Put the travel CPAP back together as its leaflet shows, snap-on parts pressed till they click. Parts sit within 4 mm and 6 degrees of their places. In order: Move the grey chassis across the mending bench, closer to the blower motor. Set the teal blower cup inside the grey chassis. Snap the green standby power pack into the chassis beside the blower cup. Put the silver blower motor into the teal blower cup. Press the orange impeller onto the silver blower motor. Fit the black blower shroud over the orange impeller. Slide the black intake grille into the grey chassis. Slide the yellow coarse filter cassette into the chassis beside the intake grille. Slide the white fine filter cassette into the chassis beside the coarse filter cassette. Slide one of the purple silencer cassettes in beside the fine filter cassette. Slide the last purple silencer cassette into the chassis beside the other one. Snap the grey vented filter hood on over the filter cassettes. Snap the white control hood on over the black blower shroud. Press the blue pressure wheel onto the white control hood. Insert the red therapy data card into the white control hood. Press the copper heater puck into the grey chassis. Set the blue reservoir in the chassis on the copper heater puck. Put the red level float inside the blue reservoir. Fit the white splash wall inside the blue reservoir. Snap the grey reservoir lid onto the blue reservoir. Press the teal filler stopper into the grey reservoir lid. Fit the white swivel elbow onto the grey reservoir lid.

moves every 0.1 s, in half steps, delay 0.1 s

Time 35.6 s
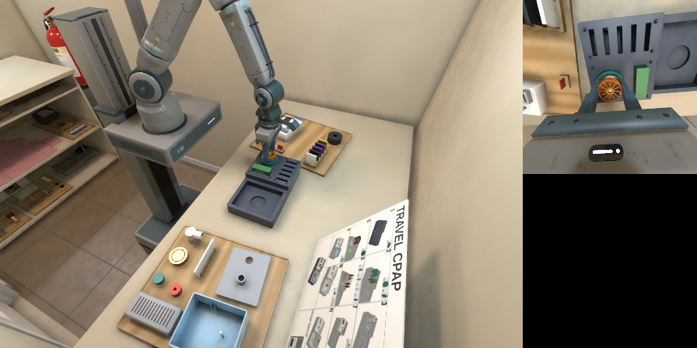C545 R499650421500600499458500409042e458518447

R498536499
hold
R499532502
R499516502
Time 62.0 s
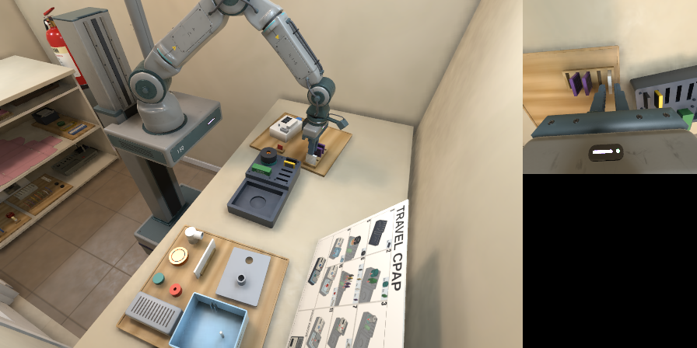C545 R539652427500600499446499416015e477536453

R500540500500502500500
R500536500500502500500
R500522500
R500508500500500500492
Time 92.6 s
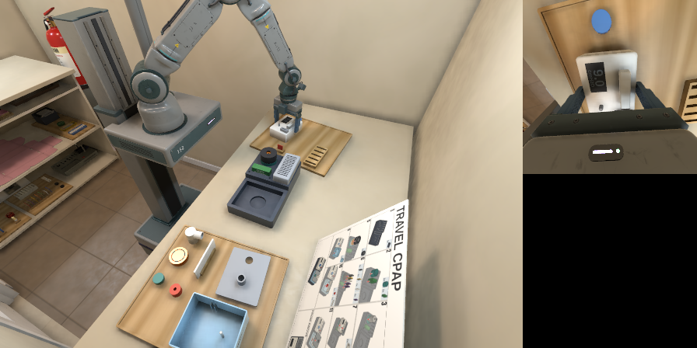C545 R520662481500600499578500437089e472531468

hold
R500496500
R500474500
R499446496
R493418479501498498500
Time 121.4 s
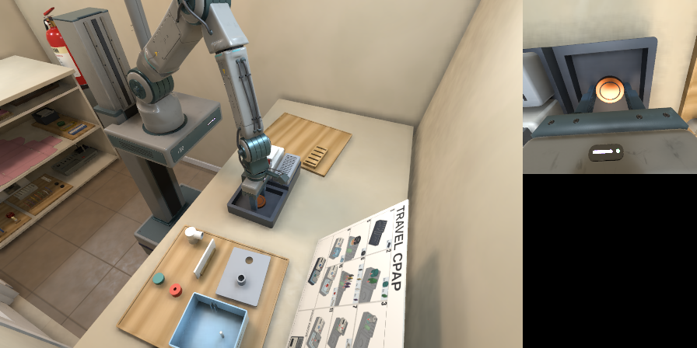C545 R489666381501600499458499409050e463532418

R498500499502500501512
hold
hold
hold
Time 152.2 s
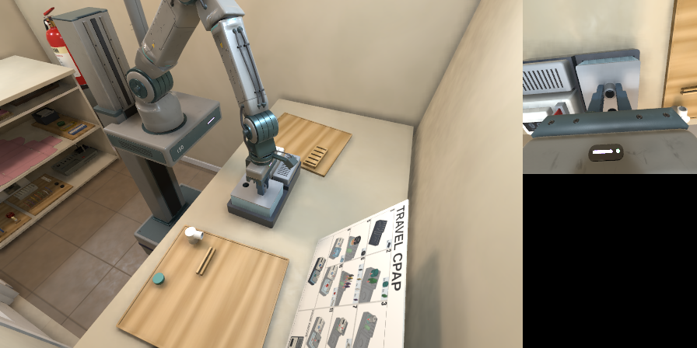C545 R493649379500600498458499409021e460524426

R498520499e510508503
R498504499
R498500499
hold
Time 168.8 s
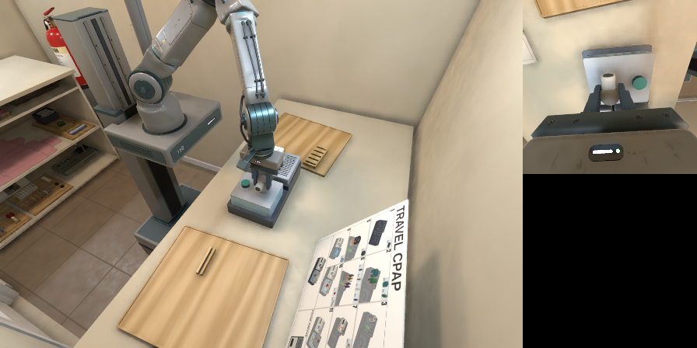C545 R493644379500600498409501541030e470528443

R500518500
R500526500
R500534500
R500542500
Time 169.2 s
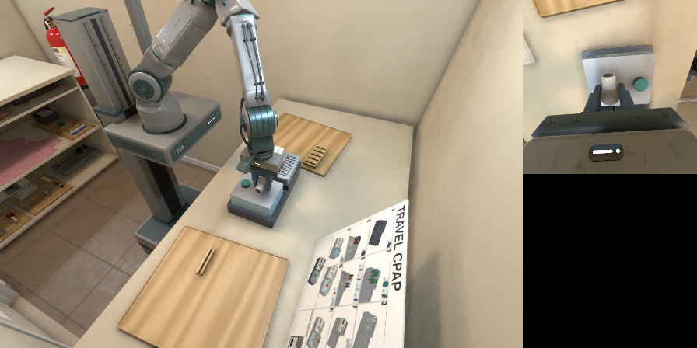C545 R493645379501600499409501541030e471529442

R500542500
R500540500
R500524500
R500508500
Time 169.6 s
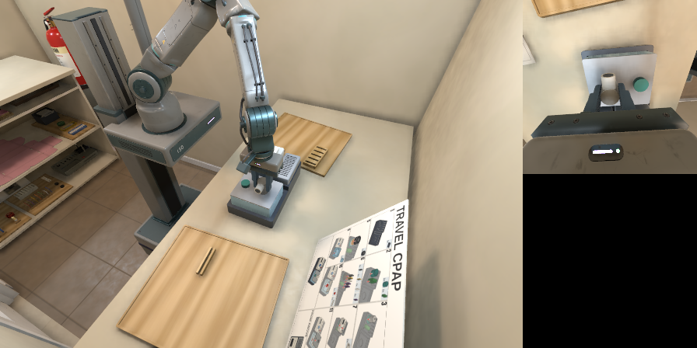C545 R493645379500600499409501541030e471530441

R500506500
R500504500
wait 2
R500500500
hold
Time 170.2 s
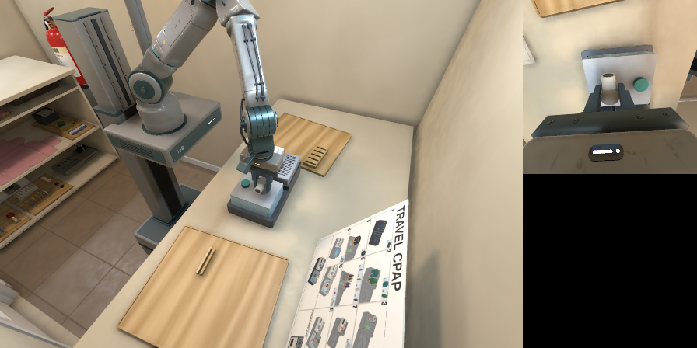C545 R493645379500600499409501541030e470529442

hold
hold
R500500500500500500513
hold
hold
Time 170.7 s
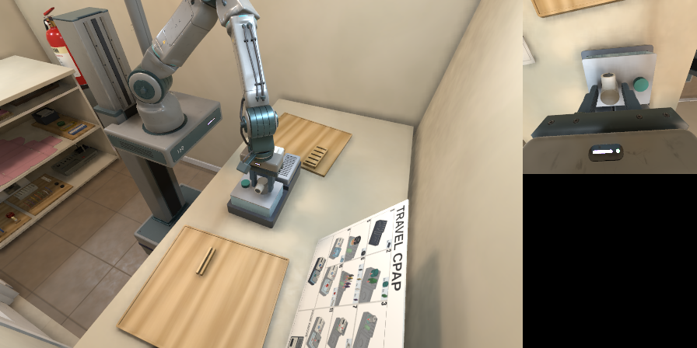C545 R493645379500600499409501541043e470529442

hold
R500492500
R500474500
R500454500
R498440501
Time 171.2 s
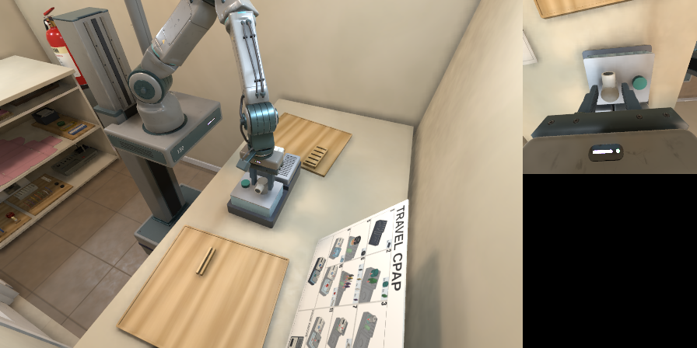C545 R493642379500600499409501541043e469528443

R486440506
R459452519
R428466533
R399474546
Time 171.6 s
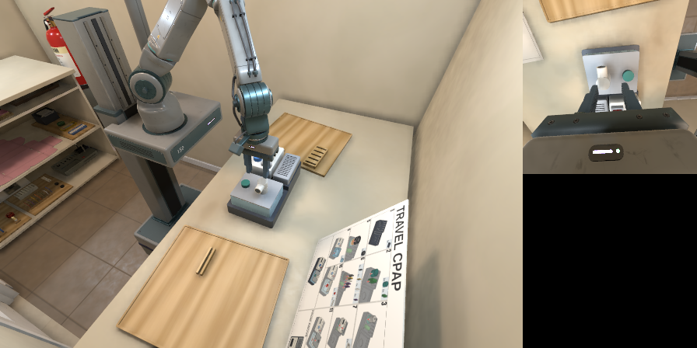C545 R488631381500600499409501541043e462521447

R380478555499500502537e408440532
R373478559e394442530
R385486554e394450522
R414502540e423468507
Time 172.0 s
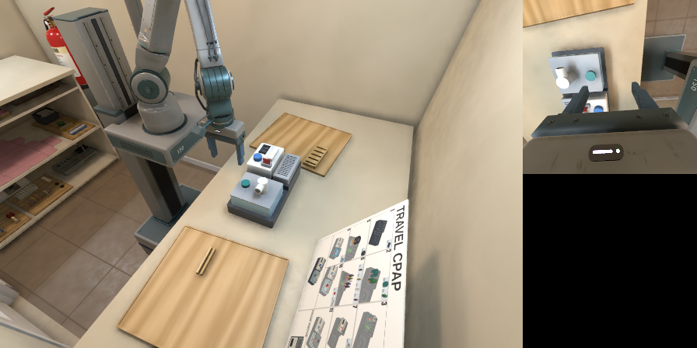C545 R468627391500600498409501541079e444509452

R445514524e463486500
R476512510
hold
hold
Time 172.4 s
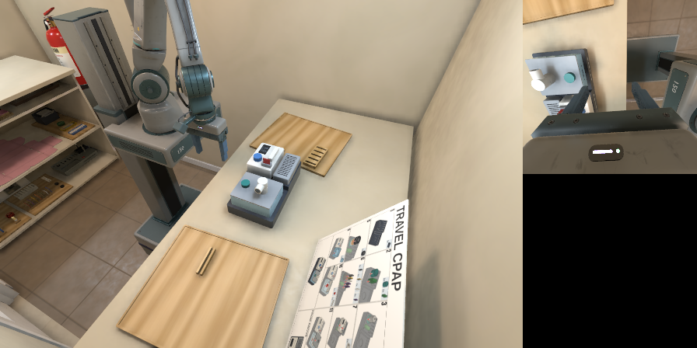C545 R455628397500600499409501541080e433505453

hold
hold
hold
hold
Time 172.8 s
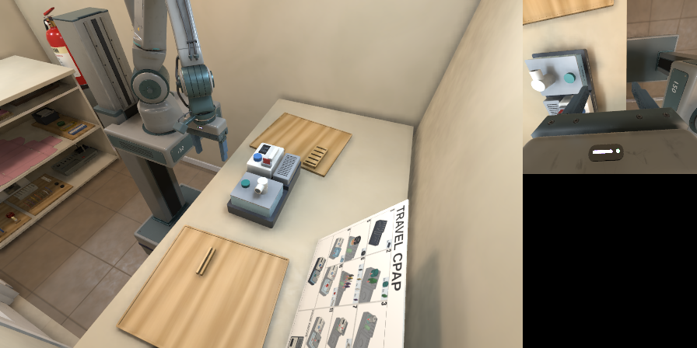C545 R455628397500600499409500541080e433505453

hold
hold
hold
hold
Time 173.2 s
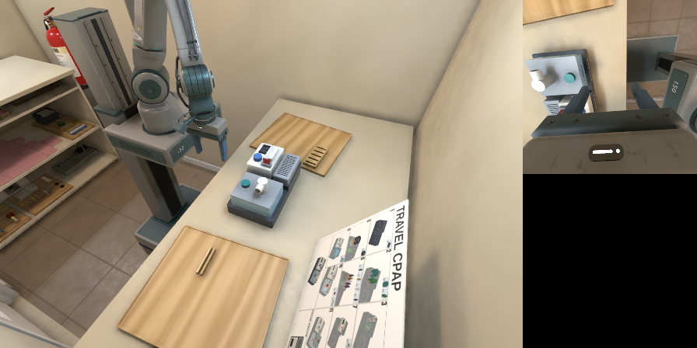C545 R455628397500600499409500542080e433505453

done
